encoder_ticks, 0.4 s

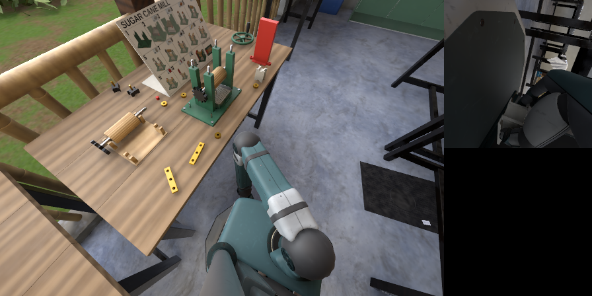R joints -46 89 111 43 111, 83 61 316, -83 -5 -56, 8 -100 -2, 15, tips 16 26 124, 15 66 125, 7 45 62. Torso joints 340. Base. Head 26 61. Camera -1 202 1274, 44 21 -87, 44 -90 0
1522,3059,3309,2540,3313,15,16,26,124,15,66,125,7,45,62,340,0,0,2048,2344,2738

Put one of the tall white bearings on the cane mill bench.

1561,3021,3301,2577,3301,0,17,43,119,18,48,120,7,45,62,340,0,0,2048,2344,2738
